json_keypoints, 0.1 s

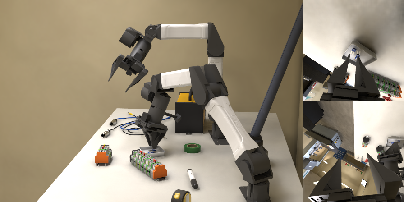R 466 -279 232, 49 57 -65, -81 4 -58, 75. L 341 -134 32, 37 3 -93, -54 82 -19, 21. Camera 434 1642 630, -5 -97 -24, -100 5 -1
{"right": {"points": [406.4, -347.6, 310.6, 504.3, -280.5, 259.9, 427.3, -277.1, 204.5]}, "left": {"points": [296.8, -136.7, 143.2, 330.0, -116.9, 27.8, 352.0, -150.5, 35.5]}}

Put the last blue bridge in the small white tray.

{"right": {"points": [406.3, -347.6, 310.6, 504.2, -280.5, 259.8, 427.1, -277.1, 204.5]}, "left": {"points": [296.7, -136.8, 143.2, 328.8, -115.3, 27.4, 352.9, -152.2, 35.9]}}
